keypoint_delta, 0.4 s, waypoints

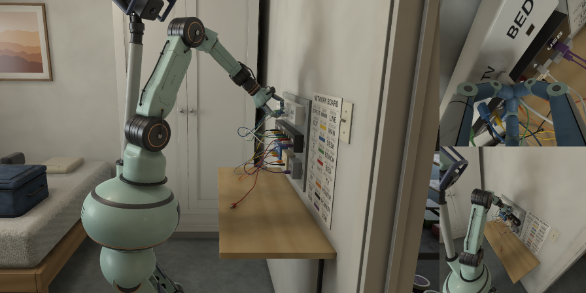R 270 197 1457, 73 69 0, -69 72 -6, 0, tips 0 -7 131, 8 3 133, -8 4 133. Base. Camera 1344, 0 23 97, 100 -1 0

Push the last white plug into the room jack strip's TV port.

R510501500503496499497503499t500510492i480490483m520490482 B500500500
